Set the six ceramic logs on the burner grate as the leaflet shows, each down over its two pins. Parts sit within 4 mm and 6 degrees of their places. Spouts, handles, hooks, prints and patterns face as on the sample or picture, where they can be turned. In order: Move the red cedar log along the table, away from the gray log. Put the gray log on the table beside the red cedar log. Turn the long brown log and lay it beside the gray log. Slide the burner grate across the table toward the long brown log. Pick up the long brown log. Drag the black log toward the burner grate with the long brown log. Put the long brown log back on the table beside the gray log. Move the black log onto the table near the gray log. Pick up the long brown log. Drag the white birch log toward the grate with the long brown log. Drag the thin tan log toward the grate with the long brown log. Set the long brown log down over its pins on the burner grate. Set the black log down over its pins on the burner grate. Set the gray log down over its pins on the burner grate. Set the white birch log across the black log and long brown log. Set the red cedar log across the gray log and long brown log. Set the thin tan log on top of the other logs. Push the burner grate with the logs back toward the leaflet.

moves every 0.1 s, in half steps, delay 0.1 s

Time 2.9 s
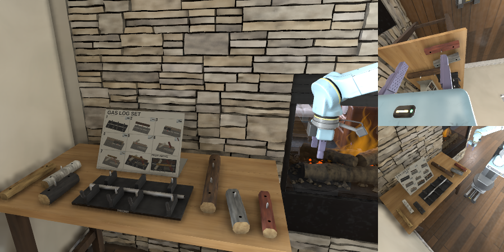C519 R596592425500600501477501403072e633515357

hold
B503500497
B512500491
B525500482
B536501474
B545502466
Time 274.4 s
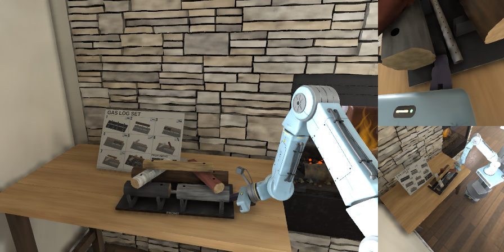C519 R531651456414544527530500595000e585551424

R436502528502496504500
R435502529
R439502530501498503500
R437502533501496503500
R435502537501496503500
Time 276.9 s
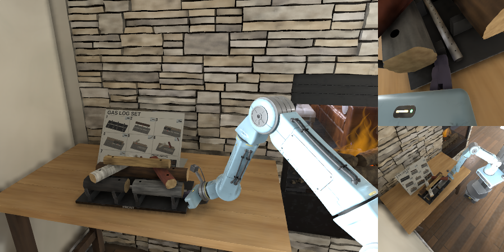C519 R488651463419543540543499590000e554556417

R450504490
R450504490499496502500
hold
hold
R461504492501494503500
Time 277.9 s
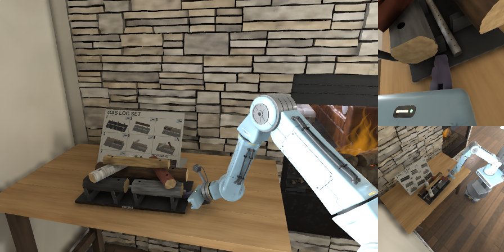C519 R494649462418543539542499591000e555554417

R590458484
R577442486500500500540
R568428490500500500540
R558420492500500500540
R549422491500500500540
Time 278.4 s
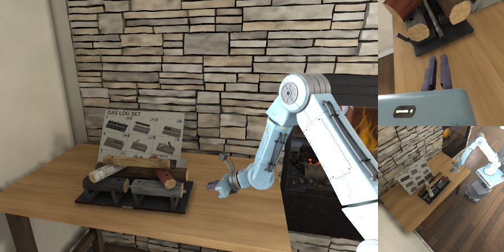C519 R516635459418542539543499590015e572540413

R542434494500500500540
R530454496500500500536
R520470498
R507486500
hold
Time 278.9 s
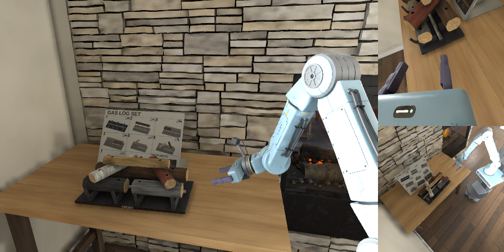C519 R525621457418543539543499590072e581528402

hold
hold
hold
hold
hold
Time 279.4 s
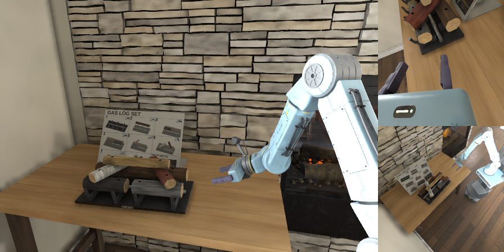C519 R525621457418542539543499590072e581527401

hold
hold
hold
hold
hold
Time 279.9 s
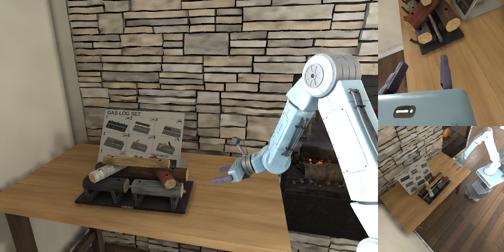C519 R525621457418542539543499590072e581527401

done
